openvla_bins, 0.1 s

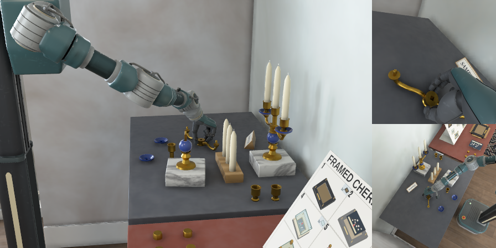R 63 64 1718, -8 89 44, 82 -19 55, 33, tips 15 22 124, 23 69 126, 6 71 125, -10 40 66, -21 39 59. Base. Camera 671, -1 -94 -34

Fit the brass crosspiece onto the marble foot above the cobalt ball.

128 128 128 128 128 128 66 128 129 128 128 127 128 128 127 128 128 128 128 128 128 128 128 128 128
